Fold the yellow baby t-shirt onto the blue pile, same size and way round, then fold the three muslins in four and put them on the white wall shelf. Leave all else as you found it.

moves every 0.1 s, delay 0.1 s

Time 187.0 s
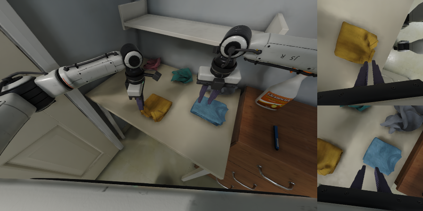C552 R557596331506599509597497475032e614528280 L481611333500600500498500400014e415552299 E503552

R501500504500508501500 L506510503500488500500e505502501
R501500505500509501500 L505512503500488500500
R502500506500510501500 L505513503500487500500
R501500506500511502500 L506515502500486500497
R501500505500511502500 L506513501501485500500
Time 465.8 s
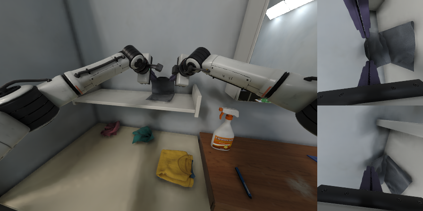C524 R521530405480540589490590458003e580522287 L497530411526543587490590458002e430526302 E506524

R496511493498501501500 L496511493497501501500
R496511492497502501500 L496510492497501500500
R495512491497502500500 L495512492497502501500
R494511490498501500500 L494512492498502501500
R496512490497501501500 L496512492498501500500
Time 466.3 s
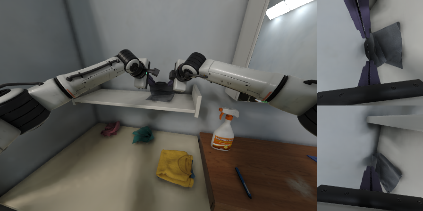C524 R519536400482543588488588454003e581523287 L494536407527547584488588454002e425528301 E506524

R496512491497501501500 L496512492497501501500
R496512492497501500500 L496512493497501501500
R496512491497502500500 L496512493497501501500
R497512492498502501500 L497512493497501501500
R498512493498501501500e503498498 L498511493497502501500
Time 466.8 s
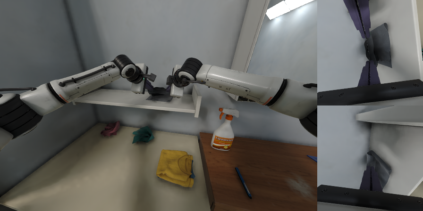C524 R516543395483547586485586450003e582524287 L492543402528551581486586451002e420531300 E506524

R498511493e502498499 L498511494
R497509493498500500500e502501500 L497510494498500500500
R498509494497501501500 L497509495498500500500
R498508495 L498508496498501501500
R498508495499500500500 L498508496
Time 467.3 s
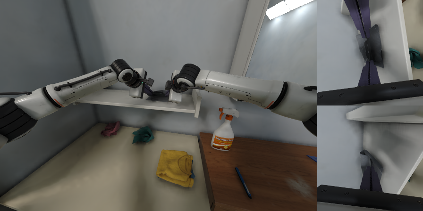C524 R515548392484550585483583448003e584524287 L491549399530555578484584448002e416533300 E506524

R499508496498500500500 L499507496499500501500
L499505497
R500501499
hold
hold
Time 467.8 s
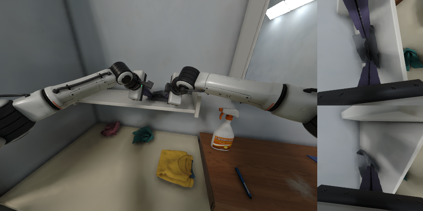C524 R515551390483552584483582446003e584525287 L491551398529556578483583447002e415534299 E506524

R500500500
R500500500500500500512 L500500500500500500513
R500500501501500500500 L500500501
L500500501499500500500
hold
R500499499 L501499499
L500498498
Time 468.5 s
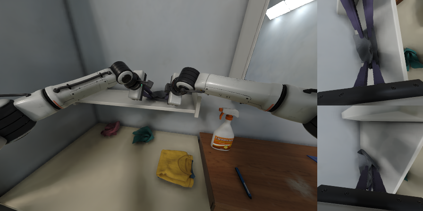C524 R515551390484551584483583447015e584525287 L490551398529556577483583446015e415534299 E506524

R499498498 L500498498
R499498497 L499498497
R498499495 L499499496
R498499493 L498498493
R497498491 L497498491
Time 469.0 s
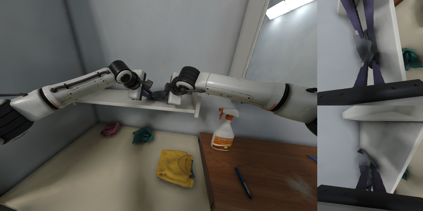C524 R514550388483551584483583447015e585525287 L490550396529556577483583446015e414533299 E506524

R496496489 L496496489
R496495488 L496495488
R496494487 L497494486e490495494
R496493486 L496493485e490495494
R495492485 L495492485e492495495
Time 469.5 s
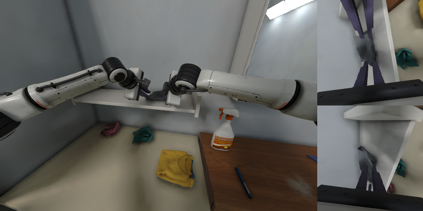C524 R512548382484551585483583447015e586522285 L488547389529556577483583446015e409532297 E506524

R495492486 L496492487e491495494
R497495492 L497495492
R500499498
hold
hold
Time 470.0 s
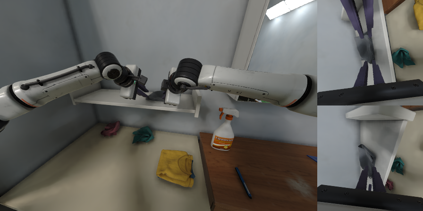C524 R510545377484551585483583447015e587520284 L486545384529556577483583446015e406530294 E506524

R500499499
R500495500e500494500 L500495500e500496500
R500487500e500486500 L500487500e500487500
R500480500e499480500 L500480500e500480500
R500476499e499478500 L500476499e501479500
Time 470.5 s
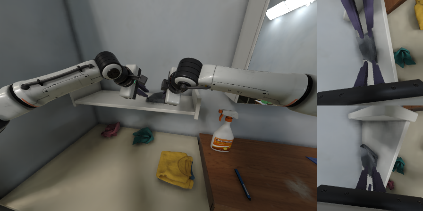C524 R510545377483551584483583447015e587521284 L486544385529556577483583446015e406531294 E506524

R500477500e499478500 L501477500e501479500
R500481500e500480500 L500482500e500480500
R500489500e500486501 L500489500e498486500
hold
hold
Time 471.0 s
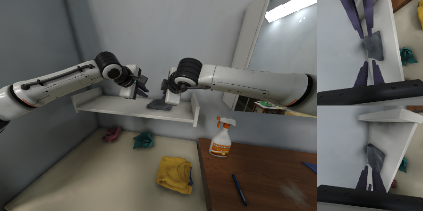C524 R510545377484551584483583447015e587520284 L487545384529556577483583446015e406531295 E506524

hold
hold
R500499500
R501500504 L501500503
R503500510500501499500 L504501510500500499500
